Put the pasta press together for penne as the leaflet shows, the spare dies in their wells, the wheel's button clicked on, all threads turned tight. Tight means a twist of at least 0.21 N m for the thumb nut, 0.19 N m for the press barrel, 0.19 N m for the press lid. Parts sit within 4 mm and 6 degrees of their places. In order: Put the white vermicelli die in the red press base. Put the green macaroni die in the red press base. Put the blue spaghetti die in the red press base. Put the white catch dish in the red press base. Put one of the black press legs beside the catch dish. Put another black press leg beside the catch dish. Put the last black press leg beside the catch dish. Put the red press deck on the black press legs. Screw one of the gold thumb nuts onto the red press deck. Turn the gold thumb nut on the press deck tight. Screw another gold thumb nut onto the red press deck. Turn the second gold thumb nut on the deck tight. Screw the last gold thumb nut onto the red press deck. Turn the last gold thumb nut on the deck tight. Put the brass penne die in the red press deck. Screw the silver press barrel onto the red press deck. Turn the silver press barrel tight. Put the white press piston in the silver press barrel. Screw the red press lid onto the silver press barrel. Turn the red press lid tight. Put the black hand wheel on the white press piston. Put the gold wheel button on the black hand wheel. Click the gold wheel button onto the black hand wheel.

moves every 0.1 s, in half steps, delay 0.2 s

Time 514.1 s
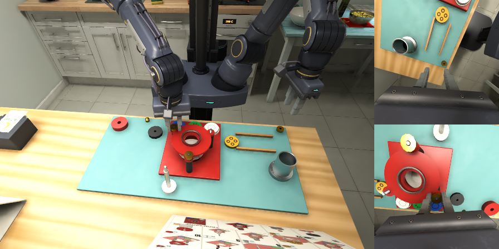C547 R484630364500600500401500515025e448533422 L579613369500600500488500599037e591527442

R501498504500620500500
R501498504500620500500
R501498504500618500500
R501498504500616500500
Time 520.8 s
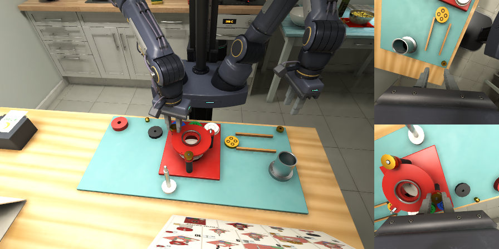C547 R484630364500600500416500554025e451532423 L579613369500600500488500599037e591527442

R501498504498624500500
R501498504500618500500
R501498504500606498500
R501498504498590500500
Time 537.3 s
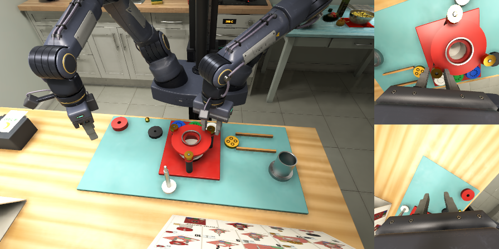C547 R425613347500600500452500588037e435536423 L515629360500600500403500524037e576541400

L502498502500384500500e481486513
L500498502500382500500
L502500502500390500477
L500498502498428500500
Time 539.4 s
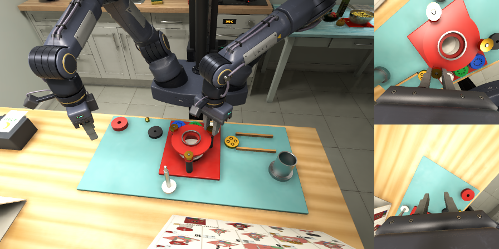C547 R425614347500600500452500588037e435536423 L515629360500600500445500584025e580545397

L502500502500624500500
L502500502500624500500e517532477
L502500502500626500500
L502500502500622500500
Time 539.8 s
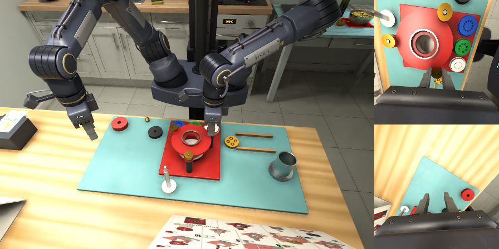C547 R425614347500600500452500588037e435536423 L515629360500600500532500595025e584551393

L502500502500624500500e514536478
L502500502500626500500
L502500502500624500500
L502500502500624498500e510538478
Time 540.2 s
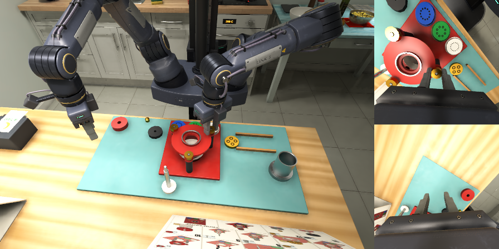C547 R425614347500600500452500588037e435537423 L515629360500600500594500534025e587558389

L502500502500626500500
L502500502500624500500
L502500502500616500512e505534483
L502500502500574500500
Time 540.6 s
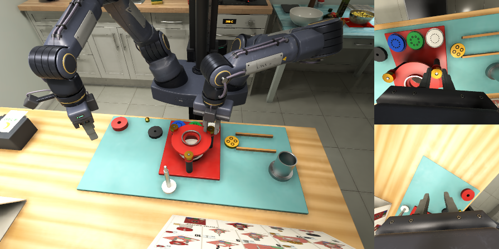C547 R425614347500600500452500588037e435536423 L515629360500600500585500448025e590565385

L502500502500528500500
hold
hold
hold
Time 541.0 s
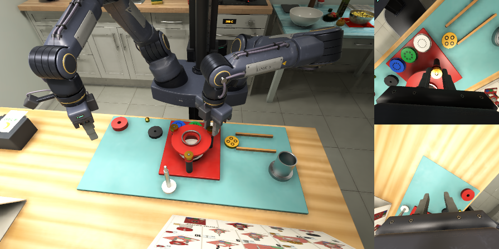C547 R425614347500600500452500588037e435536423 L515629360500600500563500423037e590568384

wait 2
L500498502500452500500
L500498502500404500500e492476511
L500498502498380500500
L502498502500380500500
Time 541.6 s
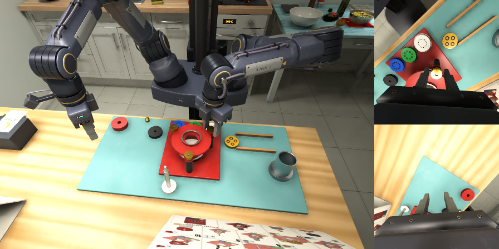C547 R425614347500600500452500588037e435536423 L515629360500600500572500430037e590567384

L500498502500380500500e491470515
L500498502500382500500
L500498502500382500500
L502498502500380500500e486472518
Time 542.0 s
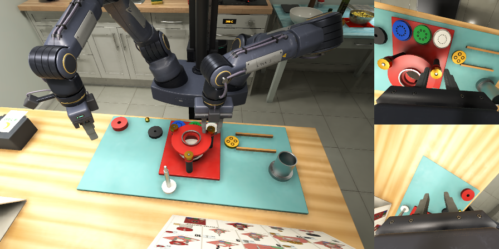C547 R425613347500600500452500588037e435536423 L515629360500600500600500509037e588560388

L502498502500384500500
L502500502500380500500
L500498502498380500500e483472515
L500498502500382500500
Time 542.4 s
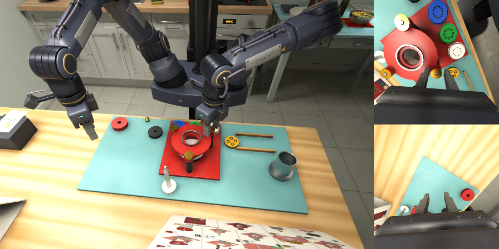C547 R425614347500600500452500588037e435537423 L515629360500600500550500587037e584552393

L502498502500382500500
L502498500500380500500
L500498502500382500500e481480515
L500498502500382500500
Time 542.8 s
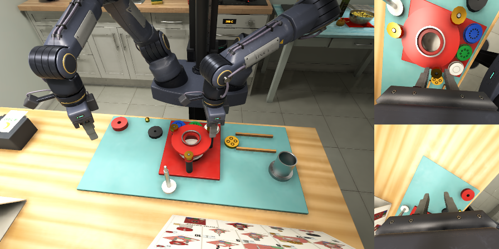C547 R425614347500600500452500588037e435536423 L515629360500600500466500594037e580546397

L502500502500382500500
L502498502500380500500
L502498502500380500500e481484513
L500498502500380500500
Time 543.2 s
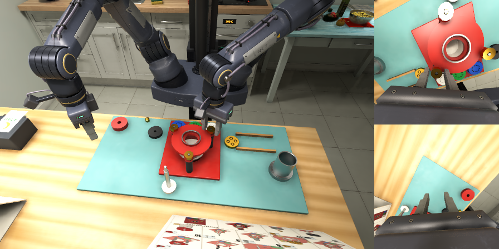C547 R425614347500600500452500588037e435536423 L515629360500600500407500537037e576541401

L500500500498382500500
L500498502498390500477
L502498502500428500500
L502498502500472500500
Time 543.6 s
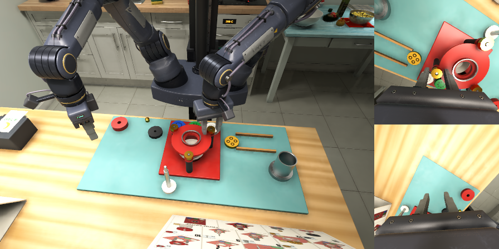C547 R425614347500600500452500588037e435536423 L515629360500600500411500454037e572538404

hold
L502500502500500500500
hold
hold
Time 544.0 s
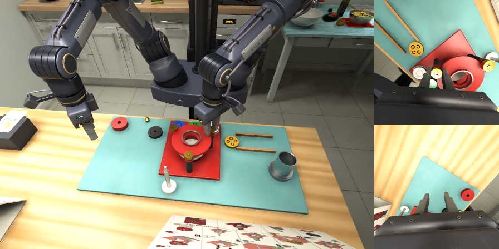C547 R425614347500600500452500588037e435536423 L515629360500600500423500436025e571537404

hold
L502500502500548500500e513512488
L502500502500596500500
L502500502500620500500
L502500502500620500500
L502500502500620500500e523524478
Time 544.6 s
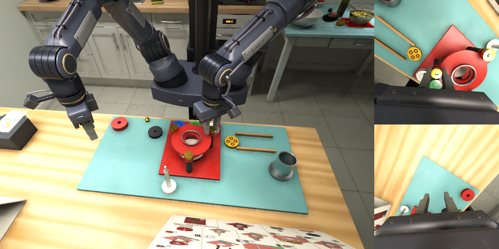C547 R425614347500600500452500588037e435537423 L515629360500600500403500474025e574540402

L502500502500620500500
L502500502500620500500
L502500502500622500500
L502500502500620500500e521528478
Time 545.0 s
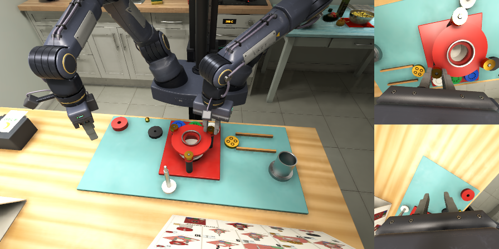C547 R425614347500600500452500588037e435536423 L515629360500600500418500557025e579544398

L502500502500620500500
L502500502500620500500
L502500502500620500500e516530479
L502500502500618500500
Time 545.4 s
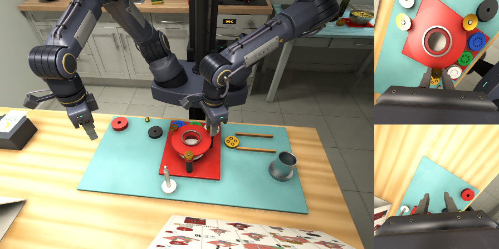C547 R425614347500600500452500588037e435536423 L515629360500600500490500599025e583549395

L502500502500618500500
L502500502500618500500e514534478
L502500502500620500500
L502500502500618500500
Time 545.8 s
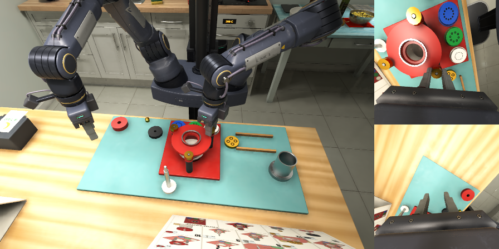C547 R425614347500600500452500588037e435536423 L515629360500600500569500572025e586555391

L502500502500620500500e510536480
L502500502500620500500
L502500502500620500500e508538479
L502500502500618500500
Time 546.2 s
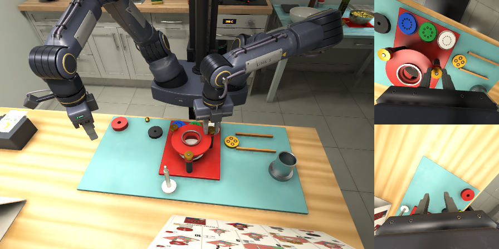C547 R425614347500600500452500588037e435537423 L515629360500600500600500494025e589562387

L502500502500614500512
L502500502500572500500e502524488
hold
hold
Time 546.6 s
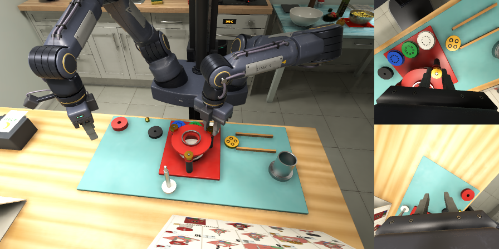C547 R425614347500600500452500588037e435536423 L515629360500600500565500424026e590568384

L500498502498500500500
hold
L500498502500500500500
hold
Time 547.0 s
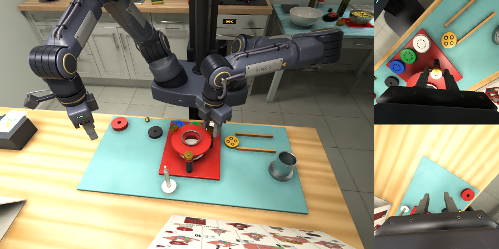C547 R425614347500600500452500588037e435536423 L515630360500600500561500421037e590568384

hold
L502500502500452500500
L502500502500404500500e496476511
L502498502500382500500
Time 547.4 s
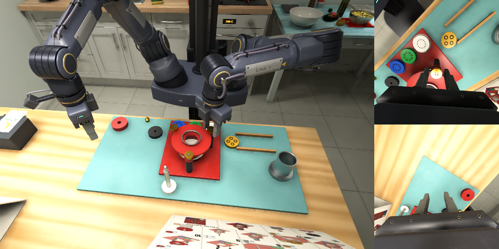C547 R425614347500600500452500588037e435537423 L515630360500600500563500423037e590567384

L500498502500380500500
L500498502498380500500e489470514
L500498502498382500500
L502498502500380500500
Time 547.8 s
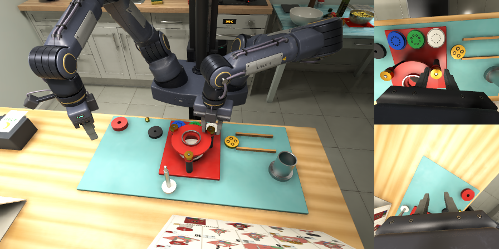C547 R425614347500600500452500588037e435536423 L515630360500600500600500495037e588560388

L500498502500382500500
L500498502500380500500e487474516
L502498502500382500500
L502498502500380500500
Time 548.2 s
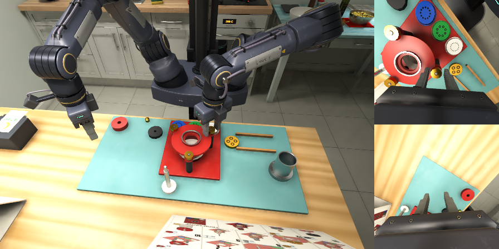C547 R425614347500600500452500588037e435537423 L515630360500600500569500572037e585554391

L502498502498380500500e482474517
L500498502498380500500
L500500502500380500500
L502498502500382502500
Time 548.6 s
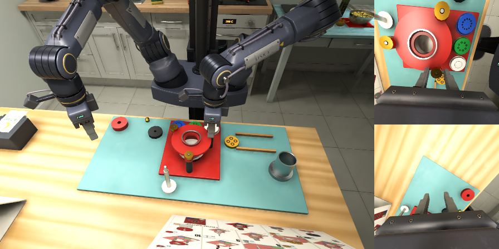C547 R425614347500600500452500588037e435537423 L515630360500600500490500600037e582548395

L502498502500380502500e483480515
L502498502500382500500
L500500500500380500500
L500498500500380500500
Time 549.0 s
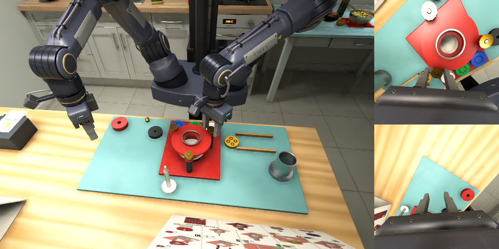C547 R425613347500600500452500588037e435537423 L515630361500600500419500558037e578543399

L502498502500380500500e481484513
L502498502500384500500
L502500502500390500477
L500498502500428500500
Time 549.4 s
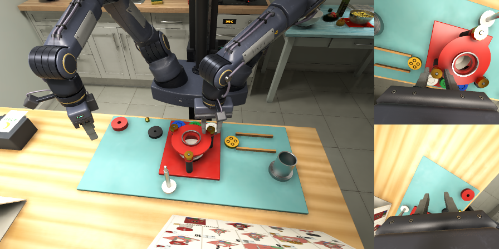C547 R425613347500600500452500588037e435536423 L515630360500600500403500477037e574539402

L500498502500474500500
hold
L502500502
hold
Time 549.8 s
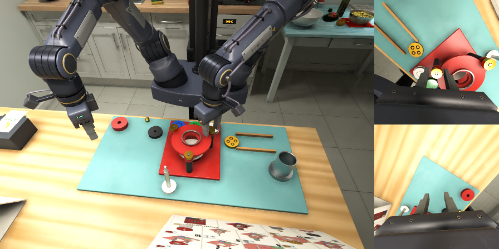C547 R425614347500600500452500588037e435536423 L515629360500600500421500438029e572538404

hold
hold
L502500502498548500500
L502500502500594500500
L502500502500616500500e524522480
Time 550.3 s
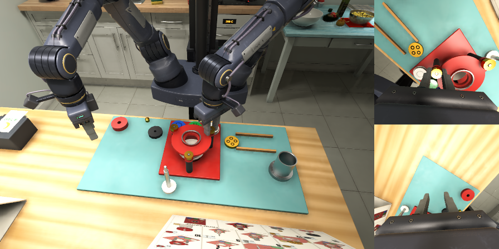C547 R425614347500600500452500588037e435536423 L515629360500600500419500441025e572538403

L502500502500616500500
L502500502500620500500
L502500502500618500500
L502500502500618500500e523526478
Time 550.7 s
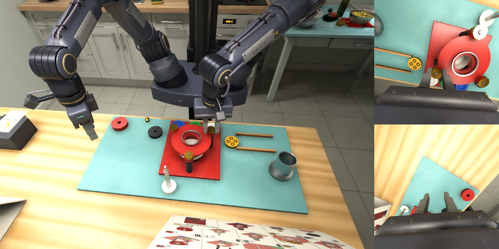C547 R425614347500600500452500588037e435537423 L515630360500600500402500520025e577542400

L502500502500620500500
L502500502500620500500
L502500502500618500500
L502500502500620500500e519530477
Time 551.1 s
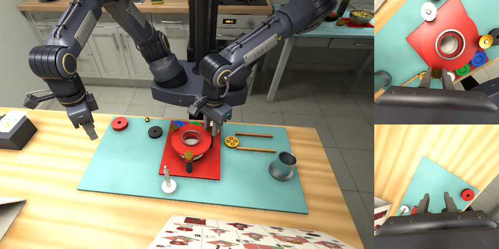C547 R425614347500600500452500588037e435537423 L515630360500600499450500587025e581547396

L502500502500618500500
L502500502500620498500
L502500502500618498500e514534478
L502500502500618500500
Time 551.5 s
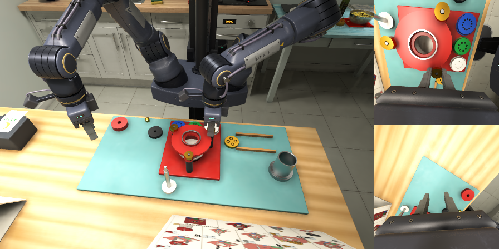C547 R425614347500600500452500588037e435536423 L515630360500600500534500594025e585552392

L502500502500618500500
L502500502500620500500e512534478
L502500502500618500500
L502500502500618500500
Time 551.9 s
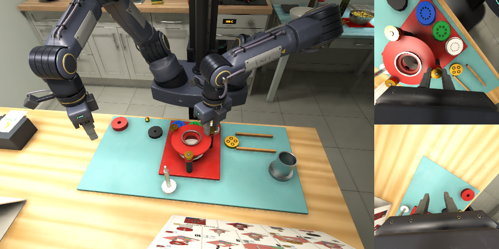C547 R425614347500600500452500588037e435536423 L515630360500600500593500537025e588559389

L502500502500620498500e508538481
L502500502500618498500
L502500502500610500512
L502500502500570500500
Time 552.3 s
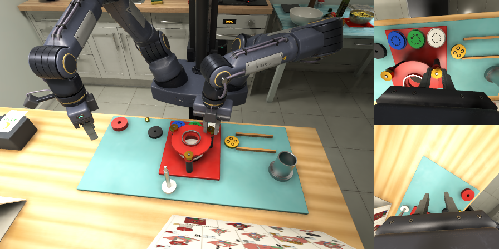C547 R425614347500600500452500588037e435536423 L515630360500600500593500464025e589564386

L502500502500528498500
hold
hold
hold
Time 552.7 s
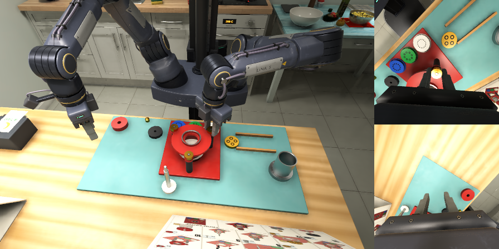C547 R425614347500600500452500588037e435537423 L515630360500600500561500421037e590568384

hold
hold
L500498502500452500500e500494502
L500498502500404500500
L500498502498382500500
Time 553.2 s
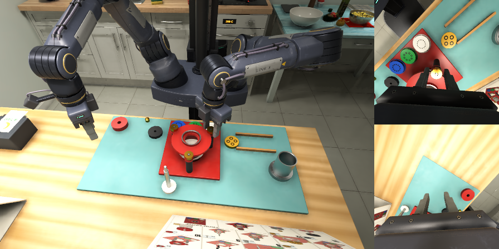C547 R425614347500600500452500588037e435537423 L515630360500600500571500429037e590567384

L502498502498382500500e493470515
L502498502500382502500
L502500502500380502500
L500498502500382500500e487470516
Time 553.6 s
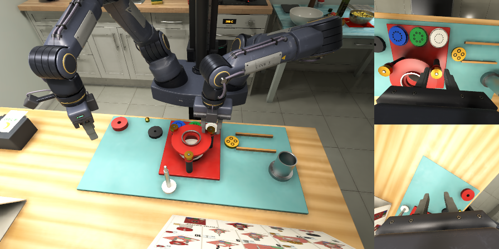C547 R425614347500600500452500588037e435536423 L515630360500600500600500507037e588561387

L500498502500380500500
L500500502500382500500
L502498502500380500500e484472517
L502498502500380500500
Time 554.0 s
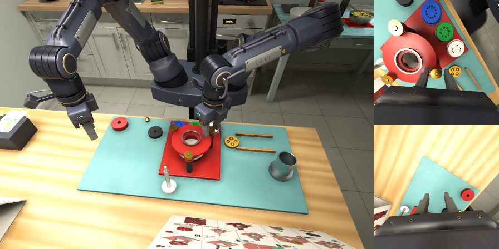C547 R425614347500600500452500588037e435536423 L515630360500600500569500572037e586556390

L500498502500382500500
L500498502500380500500e481476515
L500498502500380500500
L502498500500380500500
